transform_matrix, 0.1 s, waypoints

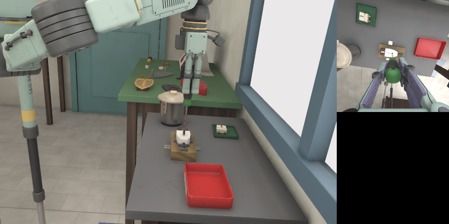R 686 144 916, 0 0 -100, 47 -88 0, 28. Base. Camera 879 -623 1123, -29 89 -35, 94 33 6
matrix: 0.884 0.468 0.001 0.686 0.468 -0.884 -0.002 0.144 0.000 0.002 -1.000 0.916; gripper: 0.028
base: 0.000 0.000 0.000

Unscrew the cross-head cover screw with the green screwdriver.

matrix: 0.349 0.937 0.002 0.687 0.937 -0.349 -0.002 0.146 -0.001 0.003 -1.000 0.915; gripper: 0.019
